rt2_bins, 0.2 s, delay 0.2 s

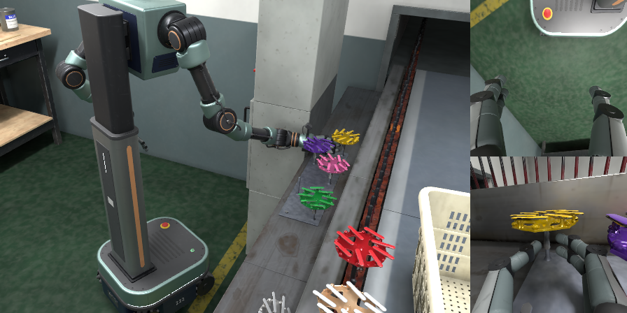R 565 -540 874, 58 -82 0, -82 -58 0, 22, tips 0 -20 146, 12 19 147, -12 19 147. L 99 302 619, 10 7 -99, -99 3 -10, 126, tips 0 75 146, 12 -74 147, -12 -74 147. Base. Camera -743 -1383 1714, 58 63 -52, 75 -66 3

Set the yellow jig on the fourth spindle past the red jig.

0 131 125 128 129 129 126 210 128 128 128 128 128 128 128 128 128 128 128 128 128 128 128 0 128 128 128 128 128 128 128 128 128 128 128 128
